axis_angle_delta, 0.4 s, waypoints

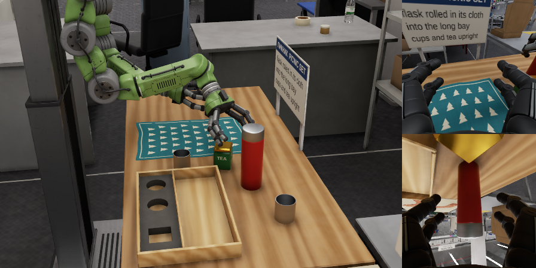R 494 -337 144, 38 -66 -65, 87 50 0, 92, tips 18 -54 147, 18 54 146, -18 54 146, -18 -54 146. L 446 -65 160, 95 -25 -17, -26 -97 0, 93, tips 18 54 146, 18 -54 147, -18 -54 147, -18 54 147. Base. Camera 269 -1614 806, 8 89 -45, 99 -10 -2

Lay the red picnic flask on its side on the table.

right position: 2.2 -4.0 -0.9; rotation: -0.97 -0.24 0.01 0.5; gripper: 7.9; thumb: 0.0 0.8 0.0; index: 0.0 -0.8 0.0; middle: 0.0 -0.8 0.0; ring: 0.0 0.8 0.0
left position: 0.0 0.0 0.0; gripper: 9.2; thumb: 0.0 0.1 0.0; index: 0.0 0.0 0.0; middle: 0.0 0.0 0.0; ring: 0.0 0.0 0.0
base: 0.0 0.0 0.0
